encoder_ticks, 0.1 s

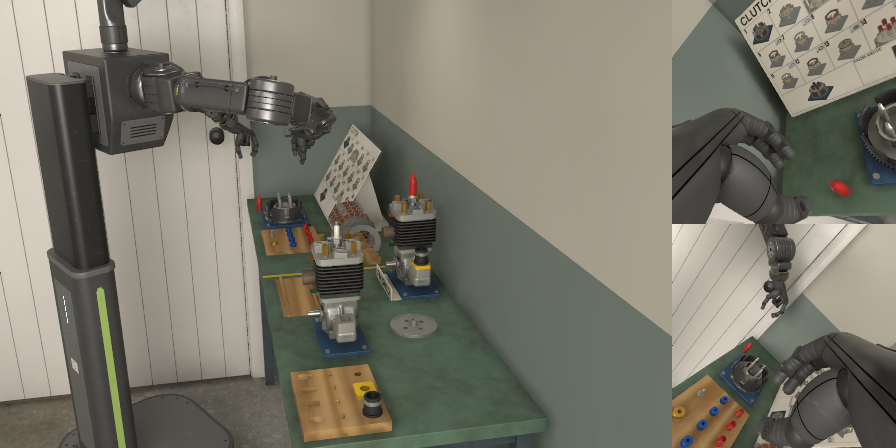R joints 94 79 -111 114 134 -35 -64, 446 -224 311, 11 29 -95, 36 88 31, 30, tips 13 18 104, 20 61 105, 5 61 105, -8 33 56, -18 33 50. L joints 78 54 -100 101 44 -51 65, 569 235 213, 0 0 -100, -100 4 0, 34, tips 13 -16 105, 20 -63 105, 5 -63 105, -8 -34 55, -18 -32 50. Torso joints 853. Base. Camera -673 -1705 776, 61 72 -34, 76 -65 -2
3120,2944,791,3346,3567,1651,1325,30,13,18,104,20,61,105,5,61,105,-8,33,56,-18,33,50,2938,2659,905,3196,2543,1471,2788,34,13,-16,105,20,-63,105,5,-63,105,-8,-34,55,-18,-32,50,853,0,0,2048

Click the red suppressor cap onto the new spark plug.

3120,2944,790,3346,3567,1651,1326,30,12,18,104,20,61,105,6,60,105,-8,34,55,-18,33,50,2929,2652,903,3180,2536,1483,2790,34,13,-16,105,20,-63,105,5,-63,105,-8,-34,55,-17,-33,50,853,0,0,2048
